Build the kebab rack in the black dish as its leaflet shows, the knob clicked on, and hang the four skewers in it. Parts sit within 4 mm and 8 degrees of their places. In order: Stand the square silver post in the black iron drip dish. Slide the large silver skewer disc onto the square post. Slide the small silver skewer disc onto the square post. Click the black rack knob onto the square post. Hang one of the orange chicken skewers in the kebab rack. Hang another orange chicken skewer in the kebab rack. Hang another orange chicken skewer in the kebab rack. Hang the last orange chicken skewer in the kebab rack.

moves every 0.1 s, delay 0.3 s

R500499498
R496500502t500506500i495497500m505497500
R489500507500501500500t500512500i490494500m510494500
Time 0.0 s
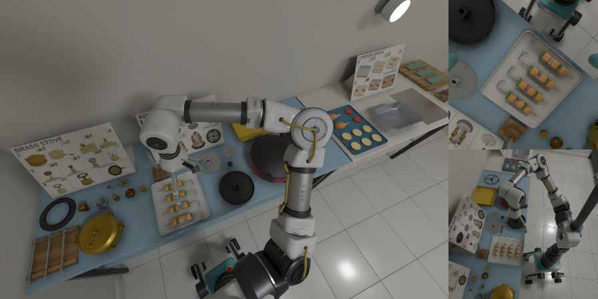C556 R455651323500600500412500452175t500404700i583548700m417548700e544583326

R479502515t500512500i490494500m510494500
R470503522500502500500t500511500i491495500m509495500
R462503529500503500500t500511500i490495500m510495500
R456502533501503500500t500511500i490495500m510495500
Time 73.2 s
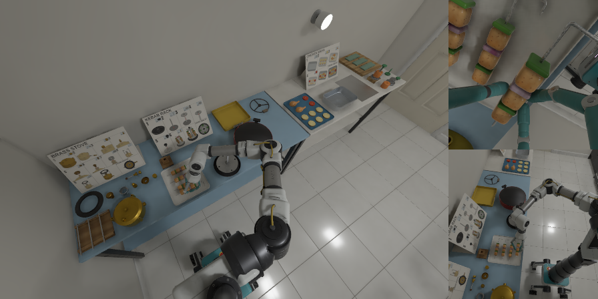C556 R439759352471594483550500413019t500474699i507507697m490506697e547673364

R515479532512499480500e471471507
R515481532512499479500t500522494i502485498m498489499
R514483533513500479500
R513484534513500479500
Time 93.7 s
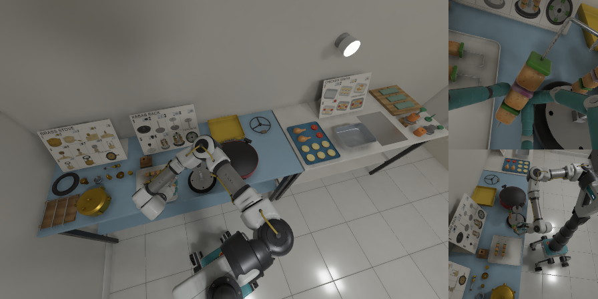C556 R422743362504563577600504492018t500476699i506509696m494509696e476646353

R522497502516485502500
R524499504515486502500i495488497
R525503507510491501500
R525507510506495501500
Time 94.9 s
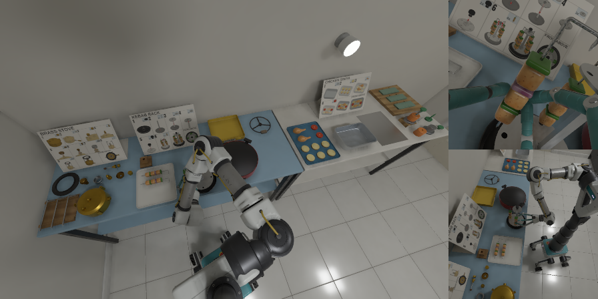C556 R440743369476535590597504525018t500476699i506509696m494509696e478646354

R508503503500500499500
R508503503
R507502502
R506502501
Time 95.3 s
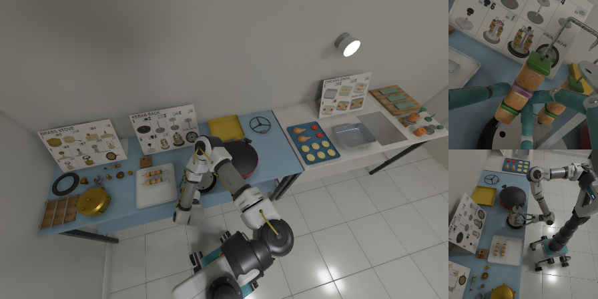C556 R442744370476535590597504524018t500476699i506509696m494509696e478647354

R504502500
R503503500
R501504499
R500506499
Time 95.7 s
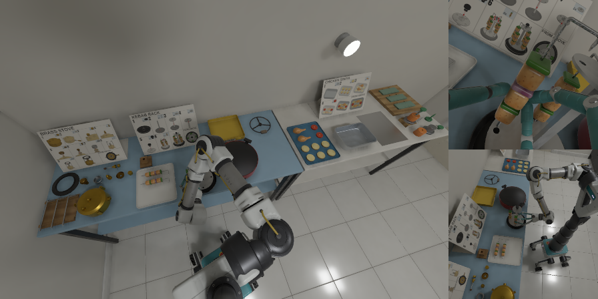C556 R444745371476535590597503525018t500476699i506509696m494509696e479647355

R500507498
R500508498
R500508499500500499500i495487496m506486496
R500508499500500498500
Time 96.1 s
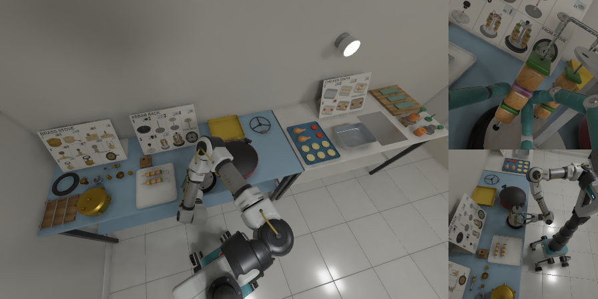C556 R445747371476536590597503524018t500476699i506509696m494509696e479649355

R500506499501500497500
R500504498501500496500
hold
R500500499
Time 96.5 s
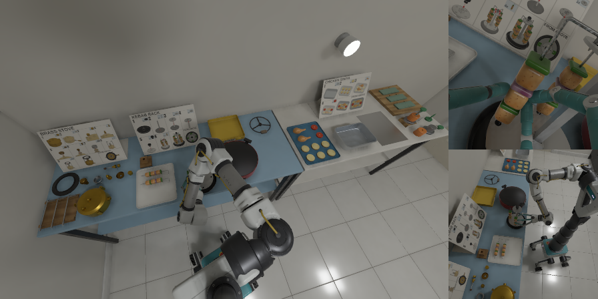C556 R445751371477536590597502524017t500475699i506508696m494508696e479651355

hold
hold
hold
Rt500509497i498494498m503494498
R501498499t500501500i500500501m501500500
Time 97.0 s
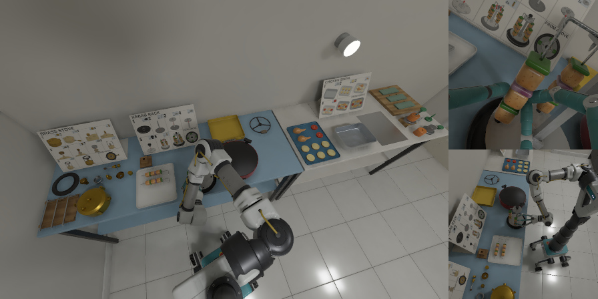C556 R445752371478536591597499524018t500475699i506508696m494508696e478652354

Rt500499500i501501500m499501500
Rt500499500i502501500m498501500
Rt500499500i502501500m497501500
Rt500498500i503501500m497501500
Rt500492500i514506502m486506502
Rt500490500i517506502m483506502
Rt500494500i515505502m484505502
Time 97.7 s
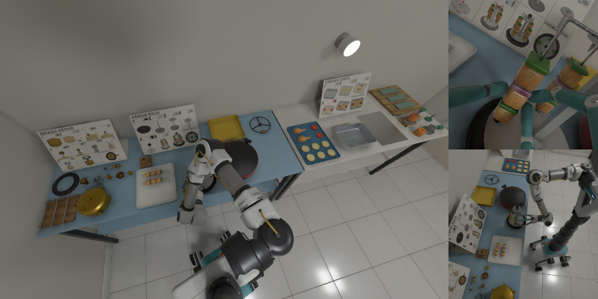C556 R445752371478536591597499524023t500472699i508510696m492510697e478652354

Rt500500499i509502501
Rt500504500i504501501m496501501
R500499497t500504500
R500497492
